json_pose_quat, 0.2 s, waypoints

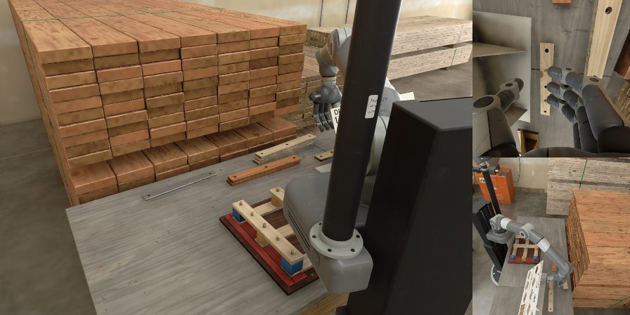R 730 -241 123, -16 -5 -99, 94 30 -17, 44, tips 0 -65 176, 30 2 172, 0 2 172, -30 2 172. Base. Camera -466 428 701, 85 -20 -48, -23 -97 0
{"arm": {"position": [0.730, -0.241, 0.123], "rotation": [0.050, -0.586, -0.806, 0.066], "gripper": 0.044, "thumb": [0.000, -0.065, 0.176], "index": [0.030, 0.002, 0.172], "middle": [0.000, 0.002, 0.172], "ring": [-0.030, 0.002, 0.172]}, "base": [0.000, 0.000, 0.000]}

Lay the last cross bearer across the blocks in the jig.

{"arm": {"position": [0.730, -0.241, 0.085], "rotation": [0.047, -0.586, -0.806, 0.064], "thumb": [0.000, -0.066, 0.176]}}
